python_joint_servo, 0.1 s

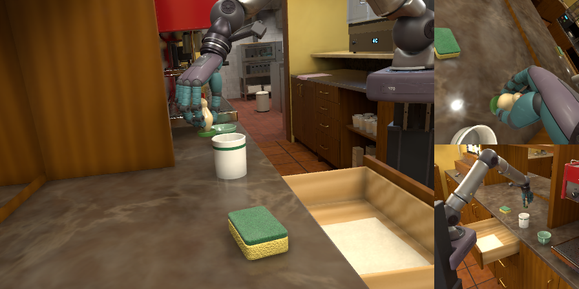R joints 37 45 8 76 27 29 -51, 646 -273 1072, 1 0 -100, 100 -2 1, 25, tips 15 26 124, 21 65 126, 4 67 126, -12 60 122, -28 62 109. Torso joints 798. Camera 1152 194 1208, -72 -63 -27, -64 77 -9
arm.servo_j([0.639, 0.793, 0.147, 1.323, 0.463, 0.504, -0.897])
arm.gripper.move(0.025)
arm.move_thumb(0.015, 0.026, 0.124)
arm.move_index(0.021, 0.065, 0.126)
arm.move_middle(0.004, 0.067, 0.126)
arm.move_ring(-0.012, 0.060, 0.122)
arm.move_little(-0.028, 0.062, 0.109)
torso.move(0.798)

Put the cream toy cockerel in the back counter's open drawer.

arm.servo_j([0.700, 0.629, 0.212, 1.622, 0.511, 0.375, -0.947])
arm.gripper.move(0.010)
arm.move_thumb(0.016, 0.041, 0.120)
arm.move_index(0.021, 0.056, 0.123)
arm.move_middle(0.004, 0.061, 0.123)
arm.move_little(-0.028, 0.063, 0.109)
